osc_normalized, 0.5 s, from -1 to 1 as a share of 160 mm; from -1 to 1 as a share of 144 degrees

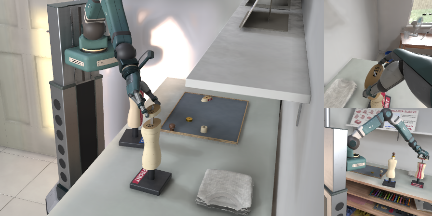R 724 -294 304, 64 25 -73, 35 -94 -1, 58, tips 16 -3 125, 15 96 126, 6 45 63. Base. Camera 1542 -1178 861, -60 68 -42, 74 67 3

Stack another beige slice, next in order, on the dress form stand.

[0.001, 0.002, -0.186, 0.000, 0.000, 0.000, 0.11, 0.000, 0.000, 0.000, 0.000, 0.000, 0.000, 0.000, 0.000, 0.000, 0.000, 0.000, 0.000]
